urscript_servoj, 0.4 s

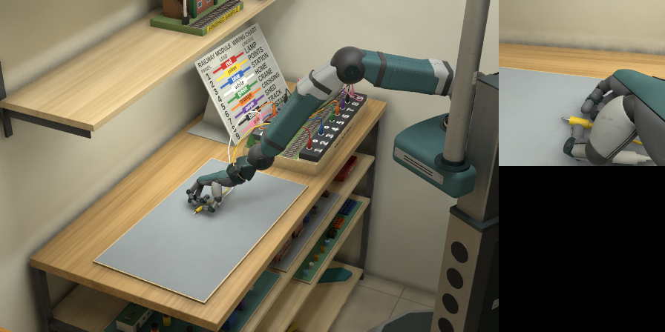R joints -59 70 76 -18 53, 413 649 835, -20 60 -78, 95 32 0, 11, tips 18 29 106, 18 66 107, 7 44 75. Torso joints 697. Base. Camera -1200 1541 2102, 71 -47 -52, -55 -84 0
servoj([-1.0229, 1.2216, 1.3304, -0.3106, 0.9323])
rq_move(226)
set_thumb([0.018, 0.029, 0.106])
set_index([0.018, 0.066, 0.107])
set_middle([0.007, 0.044, 0.075])
set_torso([0.697])
set_base([0.000, 0.000, 0.0000])

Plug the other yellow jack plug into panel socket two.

servoj([-1.0221, 1.2455, 1.3127, -0.3161, 0.9298])
set_thumb([0.017, 0.028, 0.107])
set_index([0.018, 0.065, 0.107])
set_middle([0.007, 0.044, 0.074])
